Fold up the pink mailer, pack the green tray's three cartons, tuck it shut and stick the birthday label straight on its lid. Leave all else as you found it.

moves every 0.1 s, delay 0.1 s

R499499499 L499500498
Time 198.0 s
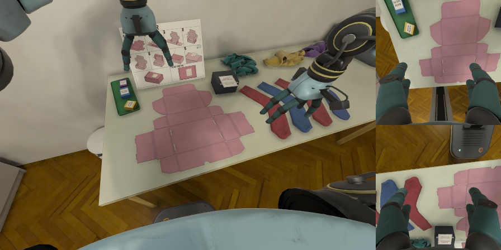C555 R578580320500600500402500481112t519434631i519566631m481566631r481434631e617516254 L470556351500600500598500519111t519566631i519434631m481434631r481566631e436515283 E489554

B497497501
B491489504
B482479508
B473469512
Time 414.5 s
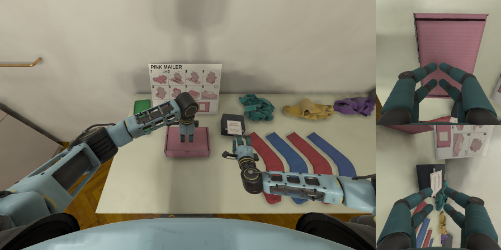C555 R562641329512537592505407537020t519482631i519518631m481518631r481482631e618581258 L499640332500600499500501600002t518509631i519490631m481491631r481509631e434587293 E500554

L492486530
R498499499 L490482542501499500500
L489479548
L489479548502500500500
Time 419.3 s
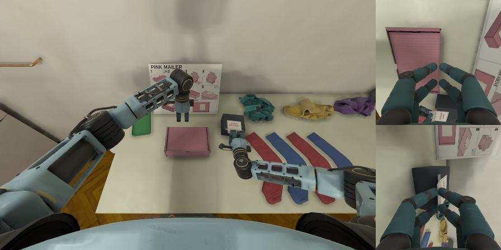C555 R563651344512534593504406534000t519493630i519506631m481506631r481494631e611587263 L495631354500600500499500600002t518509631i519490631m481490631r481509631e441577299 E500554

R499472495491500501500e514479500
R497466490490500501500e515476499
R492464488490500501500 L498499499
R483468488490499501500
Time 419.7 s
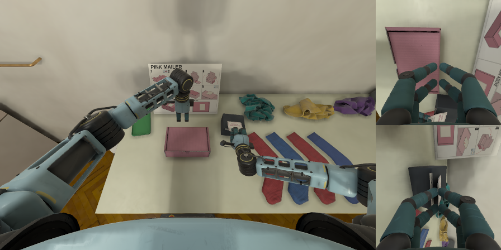C555 R562643343512542590505409542000t519493630i519506631m481506631r481494631e615581263 L495631354500600500499500600002t518509631i519490631m481490631r481509631e441577299 E500554

R467477489491498501500
R452486491493497501500
R441493491494497500500
R436495491495496500500e465523530 L498499499
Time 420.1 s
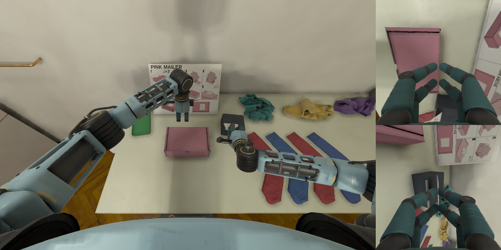C555 R551635339509553584505415553000t519493630i519506631m481506631r481494631e612582268 L494631354500600500499500600002t518509631i519490631m481490631r481509631e441577299 E500554

R435496490495496500500e461523530
R435496490495495501500e458521529
R435497490494495501500e454520527
R435497491494495501500e451518525
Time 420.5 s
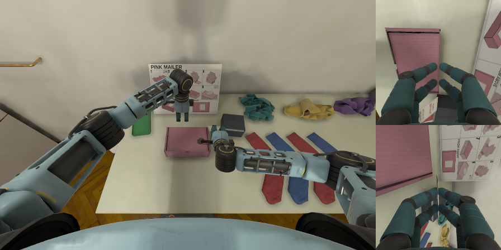C555 R529634335505558581503419558000t519493630i519506631m481506631r481494631e598589277 L494631354500600500499500600002t518509631i519490631m481490631r481509631e441577299 E500554

R434497491494495501500e448516522
R438497491495496500500e449514518
R456497493496497500500
R477498495
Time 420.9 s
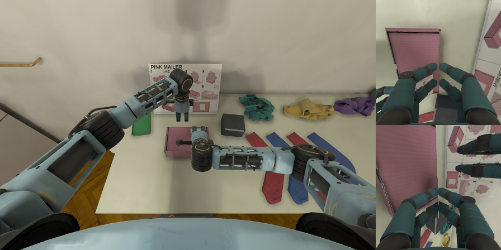C555 R508633333501563577500423563000t519493630i519506631m481506631r481494631e582594284 L494631354500600500499500600002t518509631i519490631m481490631r481509631e441577299 E500554

hold
R499500498500499501500
hold
hold
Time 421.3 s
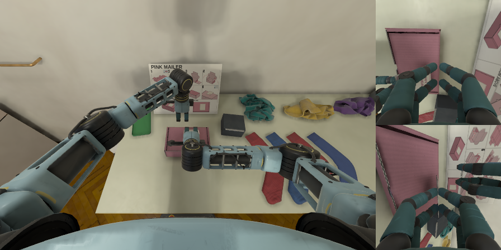C555 R504633332500564577500423564000t519493630i519506631m481506631r481494631e580595284 L494631354500600500499500600002t518509631i519490631m481490631r481509631e441577299 E500554

hold
R500508500500499500500
R500517500500498500500
R500521498
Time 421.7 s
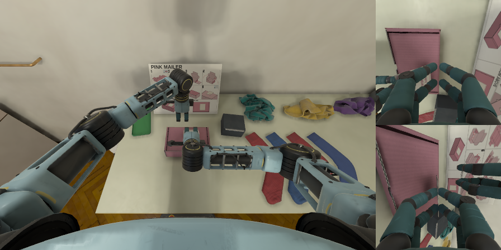C555 R504635332499564577499423564000t519493630i519506631m481506631r481494631e581595284 L494631354500600500499500600002t518509631i519490631m481490631r481509631e441577299 E500554

R500519495 L502502498
R500516492 L514513493500501500500
R500514491 L526525487
R500512492 L529533484
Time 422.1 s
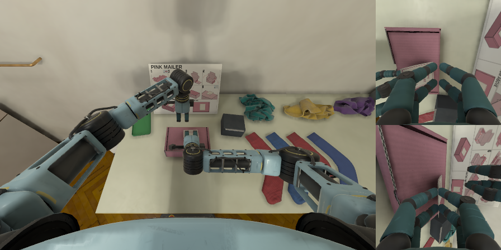C555 R504641331498564576499424564000t519493630i519506631m481506631r481494631e581597281 L497633353500600500500500600002t518509631i519490631m481490631r481509631e444578298 E500554

R500511493 L525533485
R500508494e499500500 L515529489
L506523493
L501516496
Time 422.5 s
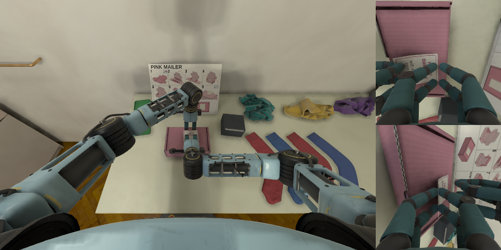C555 R504645329498564577499423564000t519493630i519506631m481506631r481494631e580598281 L504644349500600500500500600002t518509631i519490631m481490631r481509631e450582296 E500554

L499510497
L500507498
L500505499
L500505499
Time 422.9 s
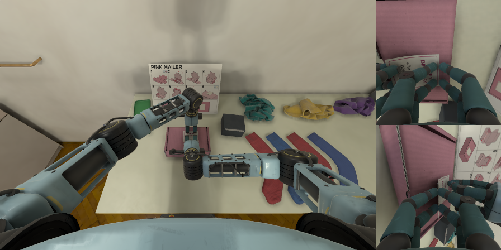C555 R504645329498564576499423564000t519493630i519506631m481506631r481494631e580598281 L505648348500600500500500600002t518509631i519490631m481490631r481509631e450583295 E500554

L499506499
L499507498t500501500
L499509498
Lr500501501
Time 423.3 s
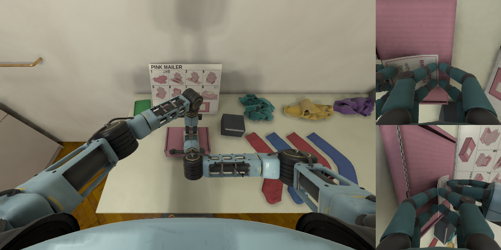C555 R504645329498564577499423564000t519493630i519506631m481506631r481494631e580598282 L505649349500600500500500600002t519509631i519490631m481490631r481509631e451583296 E500554

L499509499t500501501r500501501
Li500500501
hold
Lt500502501m500500501
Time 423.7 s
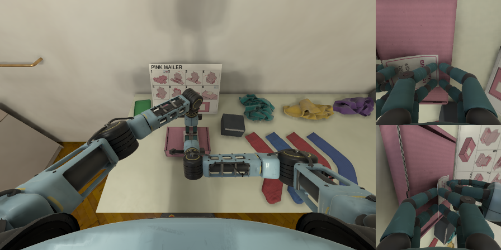C555 R504645329498564577499423564000t519493630i519506631m481506631r481494631e580598282 L505649349500600501500499600002t519509631i519491631m481491631r481509631e451583296 E500554

Lr500502501
Rt500502499i500496498m500496498r500504498
Rt501500500i500499500m500501500r500501500
R500500499t500498500i500502500m500502500r500498500 Lt500502501m500499501
R500501499t500496500i500504500m500504500r500496500 Li500499501
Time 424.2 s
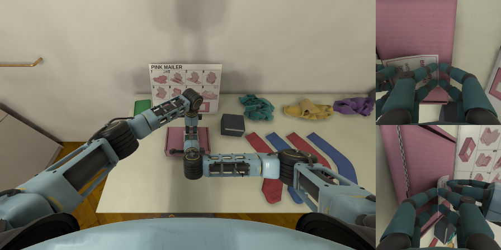C555 R504645330498564577499423564000t519493630i519506631m481507631r481493631e580598282 L505649349500600500500500600002t519509631i519491631m481491631r481509631e451583296 E500554

Rt500491500i500510500m500508500r500491500
R500501499t500490500i500509500r500490500 Lr500502501
R500501498t500491500m500506500r500490500 Lr500502502
Rt500494500i500503500 Lt500502502
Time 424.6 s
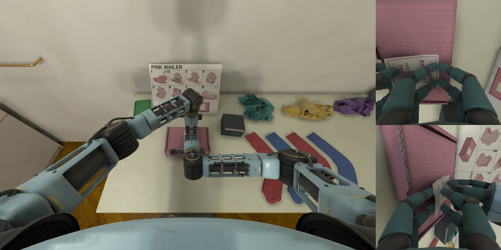C555 R504646329498564577499423564012t519485631i519513631m481513631r481487631e580598282 L505649349500600500500500600002t519509631i519491631m481491631r481509631e451583296 E500554

Rr500495499 Lm500498502
R500500497t500502500i500496499m500496499r500504499
Rt500507499i500490497m500491497r500511497 Li500499501
Rt500508498i500489496m500489496r500513496 Lt500503501
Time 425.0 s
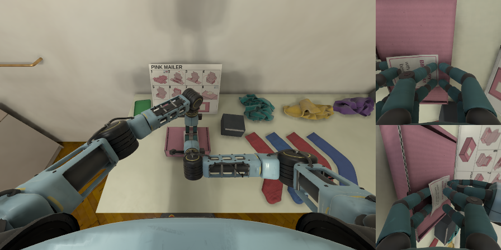C555 R504646329498564577499423564017t519481631i519515631m481514631r481482631e580598282 L505649349500600500500500600002t519509631i519490631m481491631r481509631e451583296 E500554

Rm500492497r500510497 Lt500504501r500503501
Rt500503499i500496499m500496499r500505499 Lr500504501
Rt500500501i500501501m500501501r500499501 Lm500498501
R500499497t500499501i500503502m500502502r500497502
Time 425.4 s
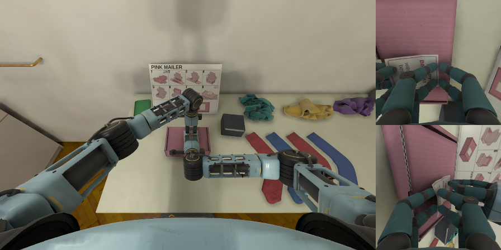C555 R504646329498564577499423564001t519488629i519506628m481507628r481492629e580598282 L505649349500600500500500600002t519509631i519491631m481491631r481509631e451583296 E500554

R500499495r500499501
R500500494 Li500498501
R500500492i500502501m500501501
R500499491 Li500498501
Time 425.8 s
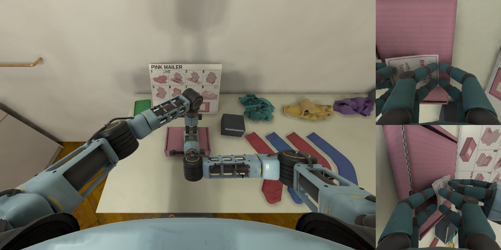C555 R504646328498564577499423564005t518487630i519508629m481508630r481489631e581599281 L505649349500600500500500600002t519509631i519491631m481491631r481509631e451583296 E500554

R500500500t500497501i500508502m500507502r500494500 L500500500m500497501
Rm500507501r500493500 Li500498501
Ri500506501r500494500 L500500500
R500499501r500498500
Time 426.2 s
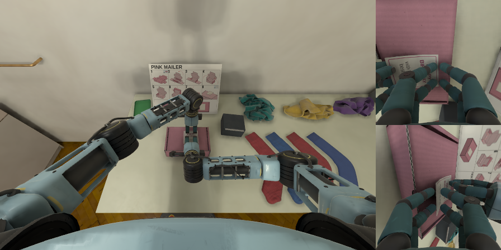C555 R504646327498564577499423564012t519485631i519513631m481513631r481486631e580599281 L505648349500600500500500600003t519510631i519490632m481490631r481510631e451583296 E500554

Lm500499500
hold
Lm500501500
L499502499i500500499
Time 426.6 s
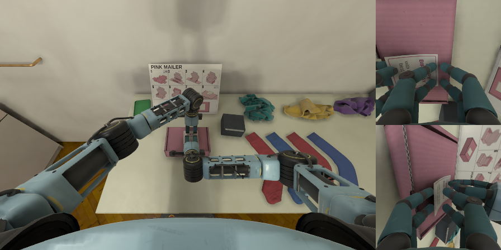C555 R504646327498564577499423564016t519484631i519516631m481516631r481484631e580599281 L505648349500600500500500600005t519511632i519489632m481489632r481511632e451583295 E500554

L499504499t500501500i500501499m500502499r500501500
L499506499
L500507499r500501501
R500500500 L500509498t500500501r500501501
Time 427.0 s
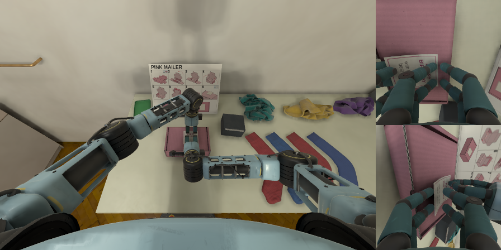C555 R504646328498564577499423564016t519484631i519516631m481516631r481484631e580599281 L505649349500600501500499600004t519511631i519490631m481490631r481510631e451583296 E500554

L499510498
L499511498r500501501
Lt499500501
R500500498 Li500501500r500501501
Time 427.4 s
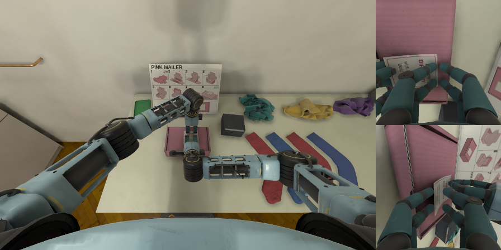C555 R504646328498564577499423564016t519484631i519516631m481516631r481484631e580599281 L505649350500600501500499600004t519510631i519490631m481490631r481510631e451583296 E500554

R500500496
R500500493
R500500493 Lm500500501
R500500494
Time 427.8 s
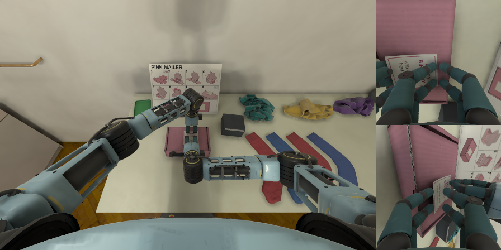C555 R504646326498564577499423564016t519484631i519516631m481516631r481484631e581599281 L505649350500600501500499600003t519510631i519490631m481490631r481510631e452583296 E500554

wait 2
Li500501501
hold
Lr500500502
Lr500500501
hold
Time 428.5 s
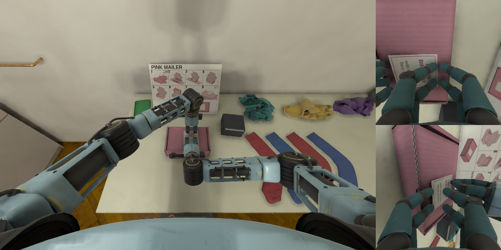C555 R504646325498564577499423564016t519484631i519516631m481516631r481484631e581599281 L505649350500600501500499600003t518510631i519491631m481491631r481510631e452583296 E500554

R501501502
hold
hold
Lm500499500
Lt500499500i500500499
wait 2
R501499491500501500500
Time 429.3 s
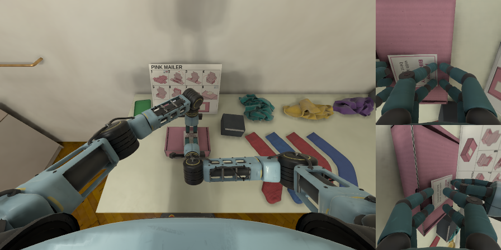C555 R505646326498564577499423564016t519484631i519516631m481516631r481484631e581599280 L505649350500600501500499600002t519509631i519491631m481490631r481509631e452583296 E500554

R502498481501502500500t500494500i500506500m500506500r500495500
R503502467503502500500
R502508460506501500500r500495500e497511487 L500510497t500501500
R501518459509501500500e494514485 L499508497i500499501
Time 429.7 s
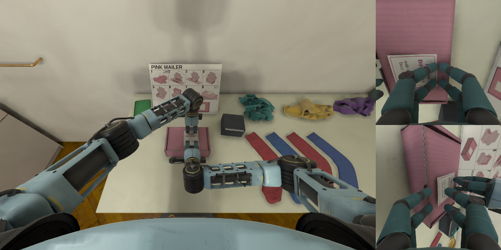C555 R505646318500563578500422563025t519479631i519520631m481520631r481480631e581601278 L505649350500600501500499600002t519509631i519491630m481490631r481509631e451583296 E500554

R500526466511501500500e491514485 L499505497
R500533481511500500500 L499502497m500500501
R500534497509500500500 L500499497
R500527509506500500500 L500496495
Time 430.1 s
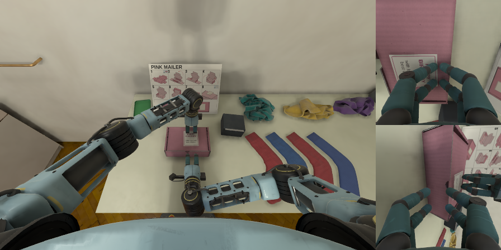C555 R505655308500553585500415553027t519478631i519522631m481522631r481479631e578605273 L505648349500600501500499600002t519510631i519491631m481491631r481510631e451583296 E500554

R500517515 L500493493
R500507512 L499493490502500500500
L499496487503500500500m500500499r500500499
L499502488503500500500
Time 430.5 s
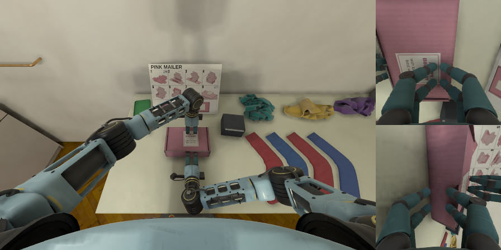C555 R505660312500550587500413550027t519478631i519522631m481522631r481478631e576607271 L505647346500600502500498600003t519510631i519490631m481490632r481510632e447584295 E500554

L499507491
L500509496
L500509498
L500507499
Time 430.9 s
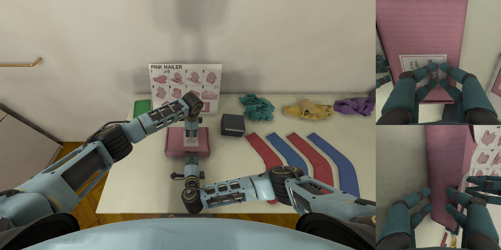C555 R505660313500550587500413550027t519478631i519522631m481522631r481478631e576607272 L505649345500600503500497600003t519510631i519490631m481490631r481510631e446586294 E500554

hold
R500501500 Lr500499500
Lt500499500
hold
Lm500500501
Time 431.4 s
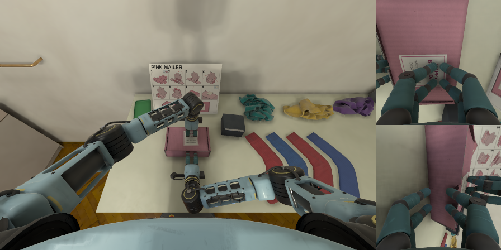C555 R505661313500550587500413550027t519478631i519522631m481522631r481478631e576607272 L505649345500600504500496600003t519510631i519490631m481490631r481510631e446586295 E500554

hold
L500506498501500500500
hold
L500505497501500500500r500499501
L500505494501500500500
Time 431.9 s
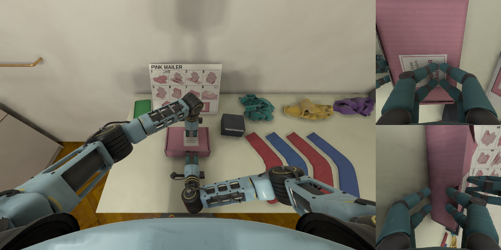C555 R505661313500550587500413550027t519478631i519522631m481522631r481478631e576607272 L505649345500600504500496600002t519509631i519491631m481491631r481510631e446586295 E500554

L500505489t500500501
L499506483
L499506479i500498501m500498501r500498500
L499506478t500500499i500498501
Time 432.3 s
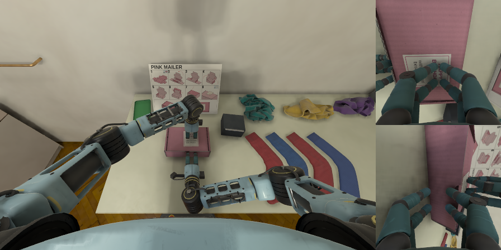C555 R505661313500550587500413550027t519478631i519522631m481522631r481478631e576607272 L505649341500600506500494600002t519510632i519491631m481492631r481510632e442588293 E500554

L499506478i500498501m500498501r500497499
L499506478t500499499
L499506478i500497501m500497501
L499506478
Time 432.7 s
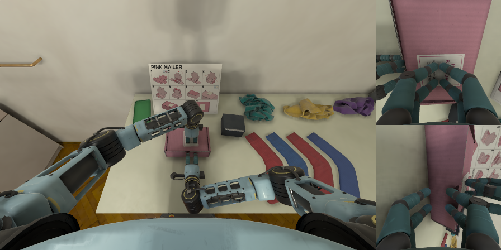C555 R505661313500550587500413550027t519478631i519522631m481522631r481478631e576607272 L505649334500600506500494600000t519509631i519493630m481493631r481510631e439590291 E500554

L499506478
L499505481i500494502m500494502
hold
R506497494502500500500t500494500i500506500m500506500r500493500 L499499493i500494502m500494502
